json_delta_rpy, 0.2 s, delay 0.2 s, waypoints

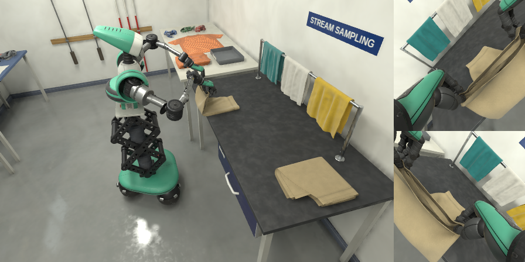R 536 -90 960, 8 3 -100, 96 27 8, 0, tips 16 40 125, 22 53 126, 4 49 126, -12 47 122, -28 83 110. L 540 136 963, 9 -2 -100, -96 27 -9, 0, tips 16 -37 125, 21 -51 126, 3 -46 125, -12 -47 122, -27 -49 110. Base. Camera 145 -1558 1830, 15 77 -62, 97 -24 -7

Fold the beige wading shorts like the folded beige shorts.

{"right": {"position": {"x": -0.1, "y": -2.3, "z": 0.1}, "rotation": {"roll": -0.2, "pitch": -0.6, "yaw": -0.2}, "thumb": {"thumb_x": 5.1, "thumb_y": 41.1, "thumb_z": -24.8}, "index": {"index_x": -3.0, "index_y": -26.4, "index_z": -13.8}, "middle": {"middle_x": 1.5, "middle_y": -13.2, "middle_z": -8.6}, "ring": {"ring_x": 0.0, "ring_y": 0.1, "ring_z": 0.0}, "little": {"little_x": 0.0, "little_y": 1.0, "little_z": 0.0}}, "left": {"position": {"x": -0.3, "y": 1.5, "z": 0.7}, "rotation": {"roll": 0.1, "pitch": -0.4, "yaw": 0.2}, "thumb": {"thumb_x": 5.1, "thumb_y": -41.8, "thumb_z": -24.3}, "index": {"index_x": -3.0, "index_y": 24.4, "index_z": -13.1}, "middle": {"middle_x": 2.3, "middle_y": 11.5, "middle_z": -7.2}, "ring": {"ring_x": 0.0, "ring_y": 0.1, "ring_z": 0.0}, "little": {"little_x": 0.2, "little_y": -0.9, "little_z": 0.0}}, "base": {"forward": 28.2, "left": 0.0, "turn_left": -0.1}}
